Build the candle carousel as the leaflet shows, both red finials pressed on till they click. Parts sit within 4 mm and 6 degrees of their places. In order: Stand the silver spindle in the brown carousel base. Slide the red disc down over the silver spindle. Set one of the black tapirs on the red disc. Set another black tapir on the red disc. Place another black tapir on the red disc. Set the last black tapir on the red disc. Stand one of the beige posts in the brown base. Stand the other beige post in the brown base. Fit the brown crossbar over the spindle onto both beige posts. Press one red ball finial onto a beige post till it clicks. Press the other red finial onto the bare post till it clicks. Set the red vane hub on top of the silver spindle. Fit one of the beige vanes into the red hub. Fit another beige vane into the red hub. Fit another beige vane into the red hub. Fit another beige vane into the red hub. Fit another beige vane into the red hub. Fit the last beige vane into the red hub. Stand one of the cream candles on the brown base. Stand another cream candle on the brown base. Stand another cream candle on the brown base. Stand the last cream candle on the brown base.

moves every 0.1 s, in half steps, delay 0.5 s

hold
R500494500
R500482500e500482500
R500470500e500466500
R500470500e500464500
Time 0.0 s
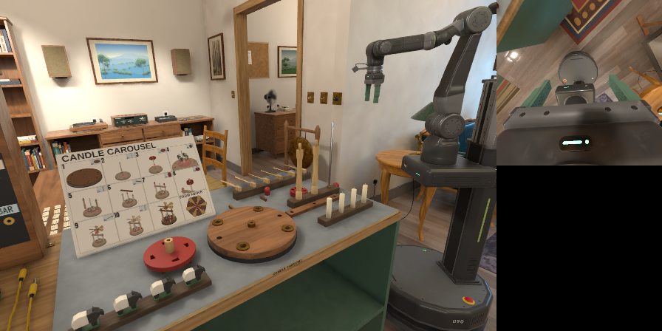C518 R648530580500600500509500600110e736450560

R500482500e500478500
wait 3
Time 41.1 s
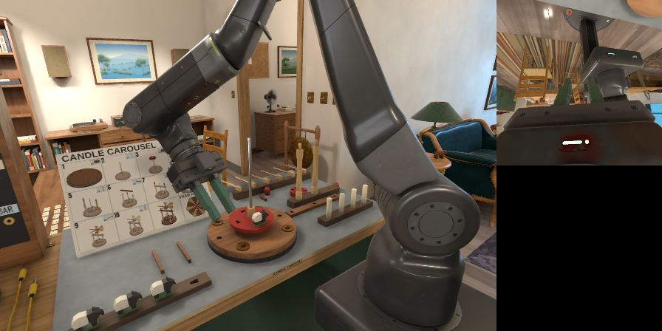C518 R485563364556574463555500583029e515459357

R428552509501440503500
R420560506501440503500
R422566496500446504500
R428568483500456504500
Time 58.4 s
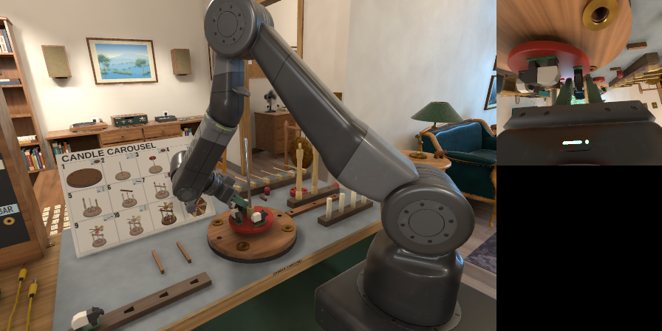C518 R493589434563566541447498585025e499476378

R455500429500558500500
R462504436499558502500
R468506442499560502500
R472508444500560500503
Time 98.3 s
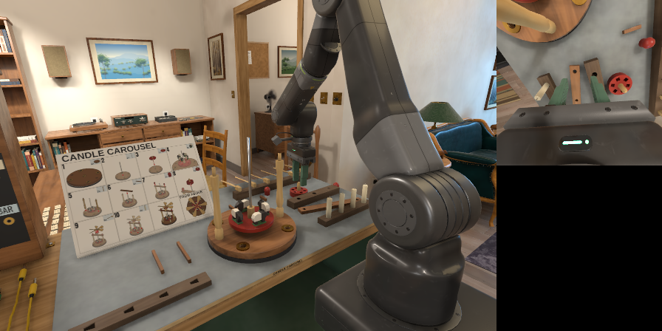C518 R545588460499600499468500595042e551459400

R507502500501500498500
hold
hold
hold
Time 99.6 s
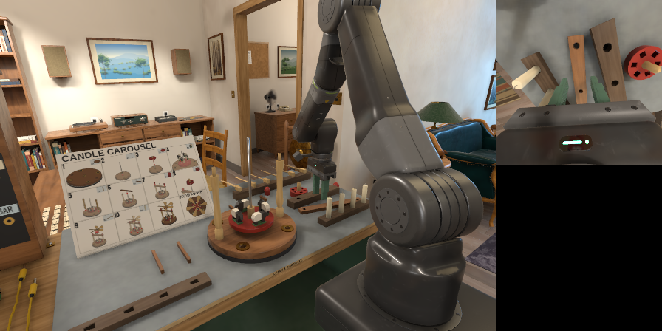C518 R560599462500600500471500596042e556464409

R501542498
R501540498
R501530498
R501520498
hold
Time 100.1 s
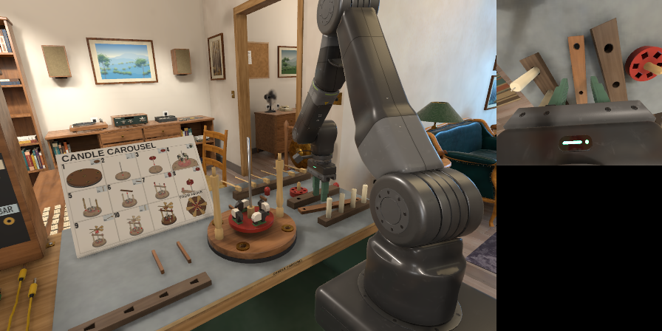C518 R560602462500600500471500596042e555466412

R499502497
R499498497500500500460
R499498497500500500460
R499498497500500500460
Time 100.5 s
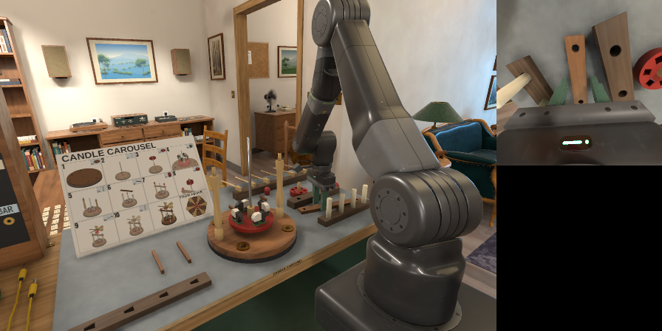C518 R560610462500600500471500596042e554470417

hold
hold
R500498500500500500471
R500496500
R499478497
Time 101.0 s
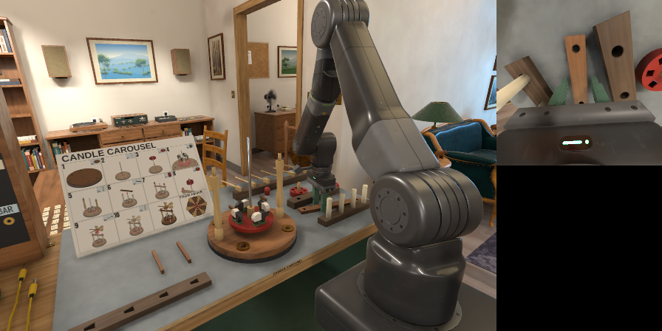C518 R560610462500600500471500596042e554470417

R493454496
R477432492503498499500
R459418490501496498500
R445416486500496500500
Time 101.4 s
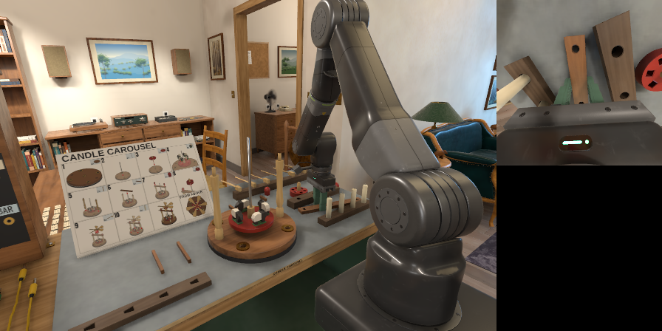C518 R560610462500600500471500596029e554470417

R434418484499494502500
R428422483500492500500
R426426479500490500500
R425428476499488502500
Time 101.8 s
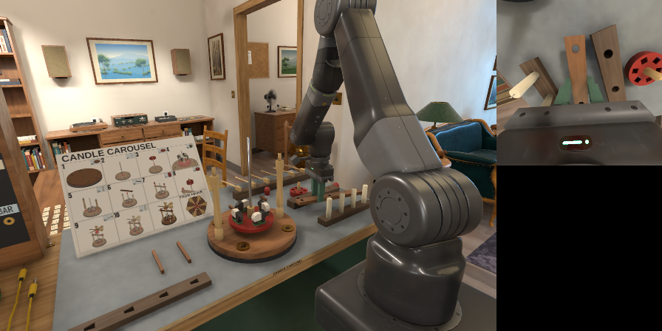C518 R555596461501600501470500595029e553462407

R425428476499486502500
R424430473500486500500
R425430469500486500500
R427432466500488500500
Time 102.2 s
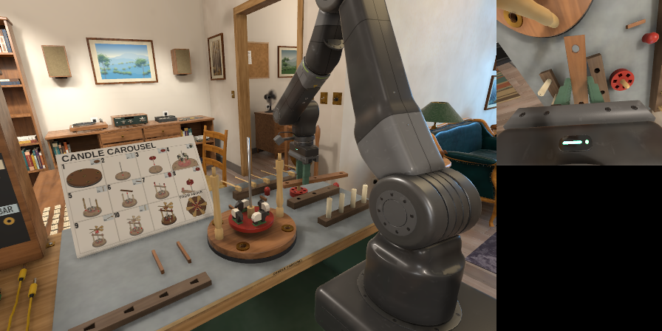C518 R539579457501600501465500594029e550455393

R428432464499488502500
R429432462499490502500
R431432459500492500500
R433432453500494500500
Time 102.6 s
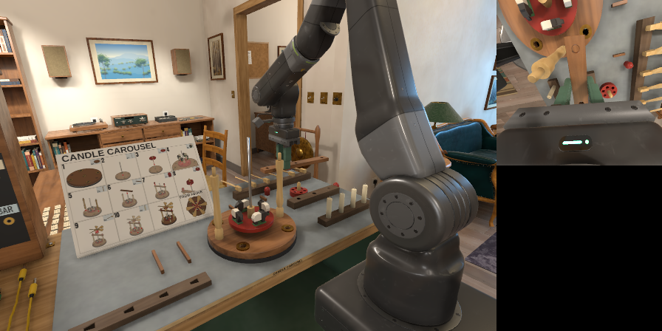C518 R522564452500600501455500589029e549451381

R435432449499494502500
R440434445
R444440443
R459460445
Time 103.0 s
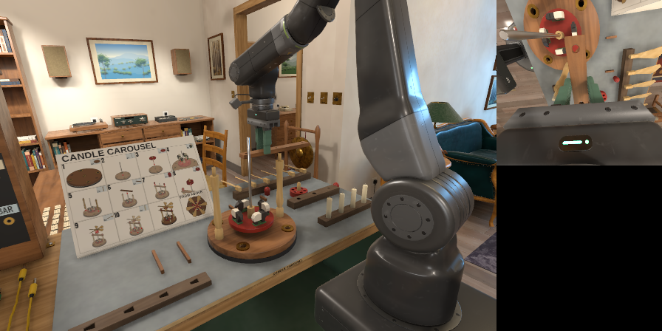C518 R506549444500600501448500586029e548448372

R474480455
R490492475
hold
hold
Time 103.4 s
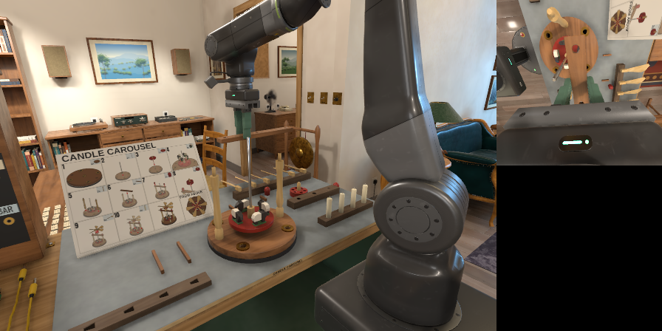C518 R492535432500600500446500584029e549446365

hold
hold
hold
R503500499
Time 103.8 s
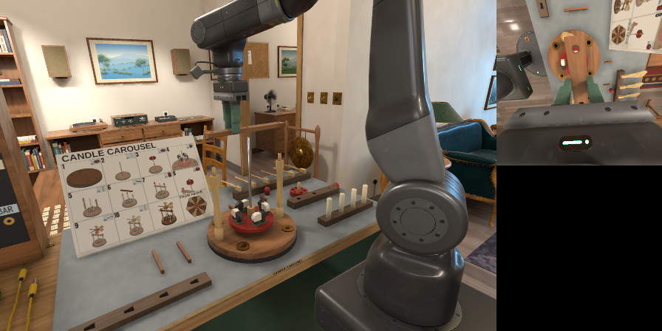C518 R489532426500600500446500584029e550446362

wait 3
R502498478501500498500
R502498459
R502500459
R502504471
R501506487
R502510497
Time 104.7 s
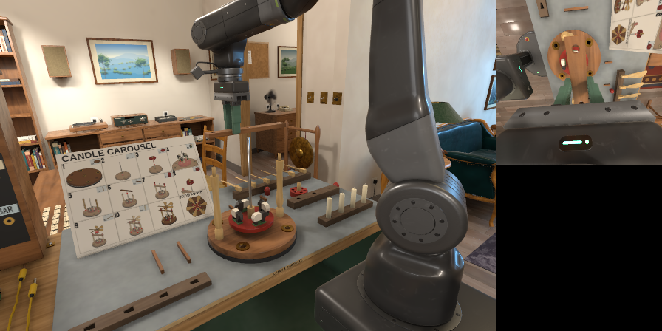C518 R489532425500600500446500584029e551446361

R501514498
R501514498
R503520499
R503526499
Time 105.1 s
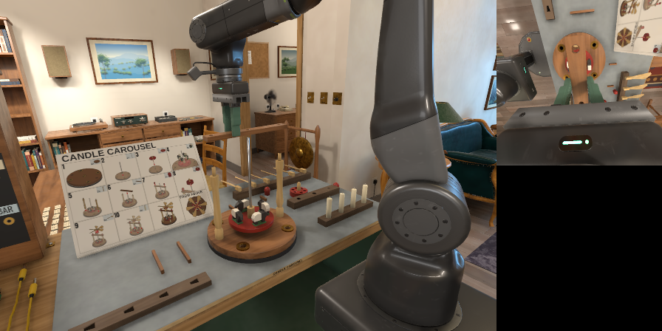C518 R489533418500600501446500584029e554445358

R503534499
R503538499
R503536499
R502532501
